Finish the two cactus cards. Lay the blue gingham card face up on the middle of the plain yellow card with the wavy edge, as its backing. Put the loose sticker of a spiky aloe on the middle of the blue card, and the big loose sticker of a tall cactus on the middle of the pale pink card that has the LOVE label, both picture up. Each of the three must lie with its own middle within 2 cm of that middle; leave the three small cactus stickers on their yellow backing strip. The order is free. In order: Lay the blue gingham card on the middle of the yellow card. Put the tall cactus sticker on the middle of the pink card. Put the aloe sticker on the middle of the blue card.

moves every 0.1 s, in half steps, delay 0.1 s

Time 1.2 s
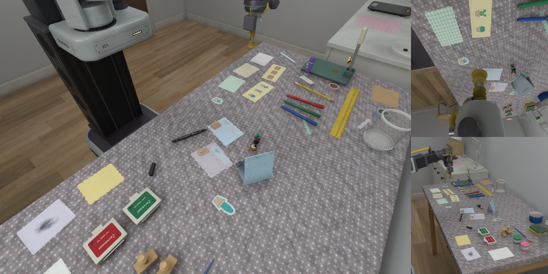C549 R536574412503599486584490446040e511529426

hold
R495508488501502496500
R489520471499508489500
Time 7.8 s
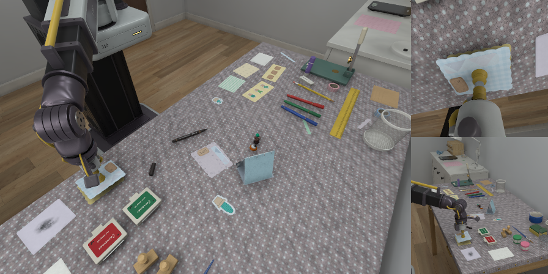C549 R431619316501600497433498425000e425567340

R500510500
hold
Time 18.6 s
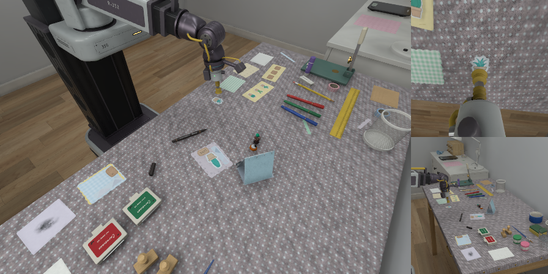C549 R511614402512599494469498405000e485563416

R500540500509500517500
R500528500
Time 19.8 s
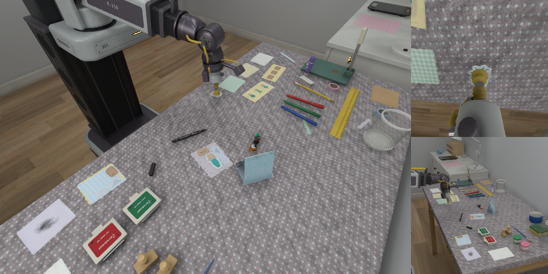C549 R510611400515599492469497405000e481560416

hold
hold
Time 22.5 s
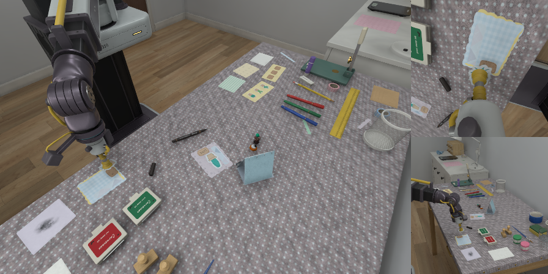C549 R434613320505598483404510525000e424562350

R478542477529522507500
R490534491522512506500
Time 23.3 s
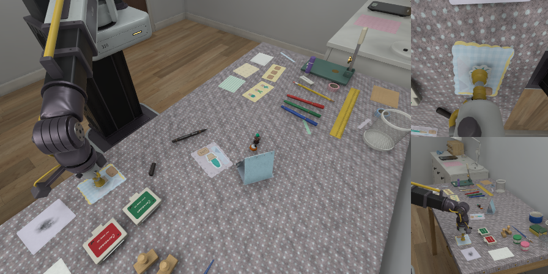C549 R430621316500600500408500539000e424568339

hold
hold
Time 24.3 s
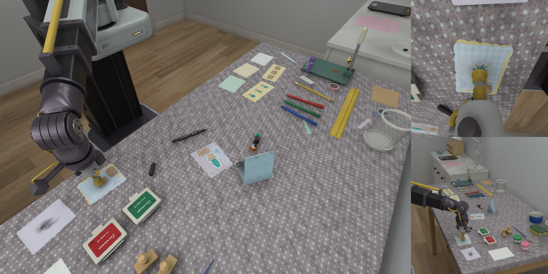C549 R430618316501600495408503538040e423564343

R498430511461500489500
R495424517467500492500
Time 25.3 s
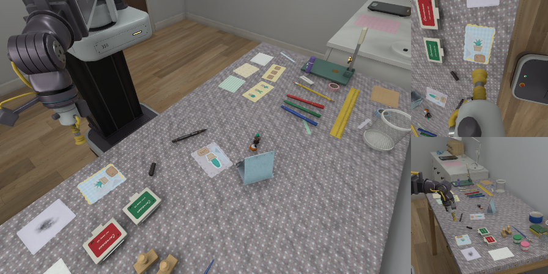C549 R427590327507596472408517536040e418543365

hold
hold
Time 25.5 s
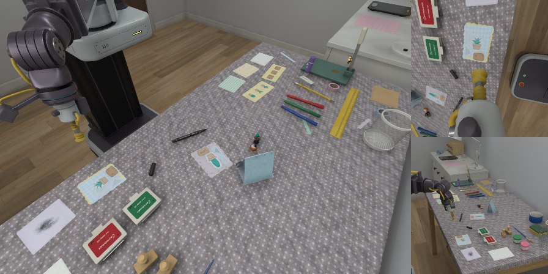C549 R427589328507596472408517536040e418543365

hold
hold
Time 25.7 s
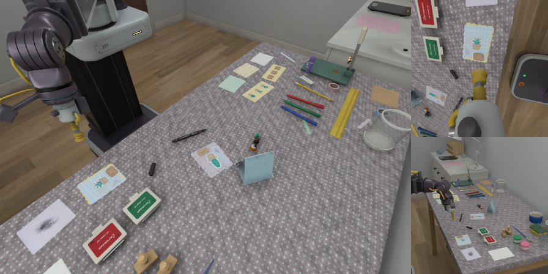C549 R427589328507596472408517536040e418543365

hold
hold
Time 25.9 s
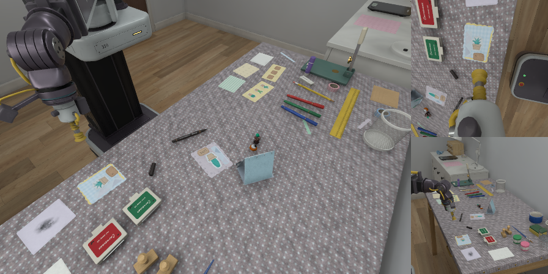C549 R427589327507596472408517536040e418543365

hold
hold
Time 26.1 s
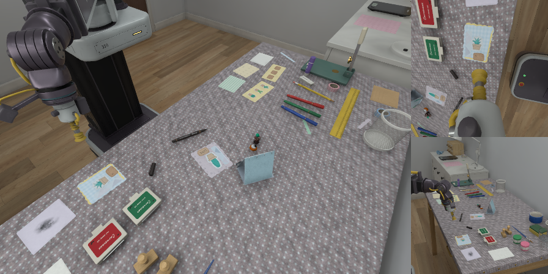C549 R427589327507596472408517536040e418543365

done
